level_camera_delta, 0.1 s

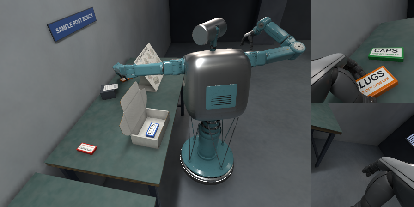R 697 580 1424, 0 100 0, -28 0 96, 96, tips 15 -12 123, 21 105 124, 4 106 125. L -368 785 1443, 29 93 23, 62 0 -79, 53, tips 15 -10 125, 21 -78 125, 4 -79 125. Base. Camera 1604, -6 61 79, 99 10 0

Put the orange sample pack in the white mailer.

R500500500t500501501i500500500m500500500 L500501500500500500483t501486498i500512498m500507499
